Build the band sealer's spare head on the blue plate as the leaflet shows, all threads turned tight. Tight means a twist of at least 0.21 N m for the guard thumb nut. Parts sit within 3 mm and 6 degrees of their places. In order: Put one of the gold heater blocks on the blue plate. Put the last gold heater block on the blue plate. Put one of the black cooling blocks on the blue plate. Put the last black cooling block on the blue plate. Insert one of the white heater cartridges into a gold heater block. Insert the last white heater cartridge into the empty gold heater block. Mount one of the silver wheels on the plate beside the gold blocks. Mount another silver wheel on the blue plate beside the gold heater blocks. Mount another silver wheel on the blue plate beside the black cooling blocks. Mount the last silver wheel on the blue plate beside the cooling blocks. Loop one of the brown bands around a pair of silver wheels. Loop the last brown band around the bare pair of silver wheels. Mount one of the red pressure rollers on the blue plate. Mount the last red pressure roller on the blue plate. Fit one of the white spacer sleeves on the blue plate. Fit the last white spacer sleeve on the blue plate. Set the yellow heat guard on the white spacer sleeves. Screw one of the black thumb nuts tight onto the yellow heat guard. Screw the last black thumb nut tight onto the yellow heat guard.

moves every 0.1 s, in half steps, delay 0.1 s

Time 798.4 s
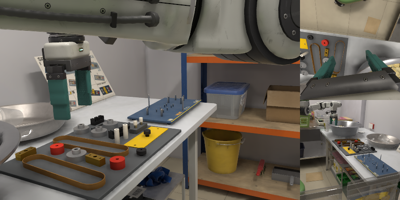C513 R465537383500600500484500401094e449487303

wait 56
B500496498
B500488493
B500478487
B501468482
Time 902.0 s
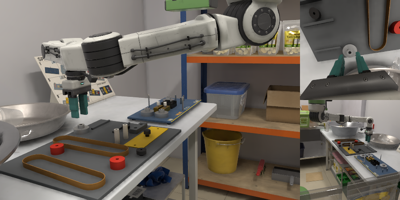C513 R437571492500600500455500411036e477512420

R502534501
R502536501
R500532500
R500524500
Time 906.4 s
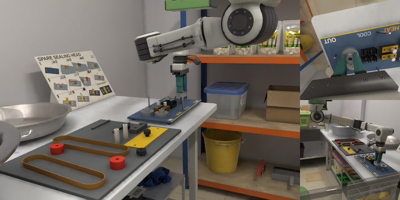C513 R536569577500600500455500411023e503513502

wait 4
R500500500
R501504498
R501506498
R499508497
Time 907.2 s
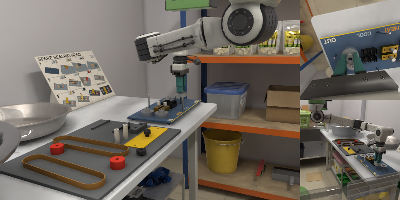C513 R536570577500600500455500411023e503513502

R500508500
R500510500
R500510500
R500510500
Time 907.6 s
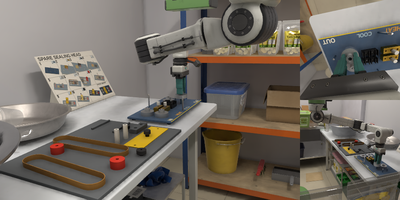C513 R536572577500600500455500411023e503514501

R500508500
R500508500
R500510500
R501510498
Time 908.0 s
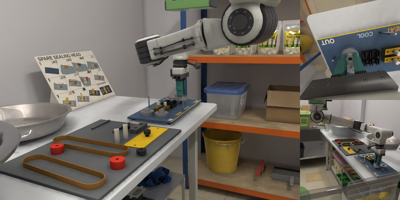C513 R536574577500600500455500411023e503515501

R501510498
R500510500
R500510500
R500508500
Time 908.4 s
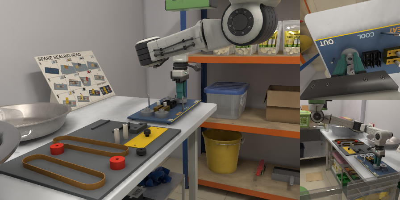C513 R536577577500600500455500411023e503517501

R500508500
R500508500
R500506500
hold
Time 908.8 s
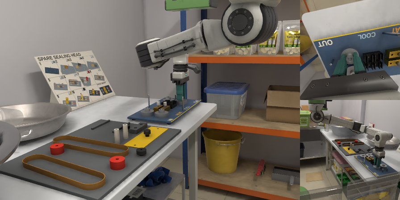C513 R536579577500600500455500411023e504518501

hold
R500502500500500500510
R500502500500500500509
hold
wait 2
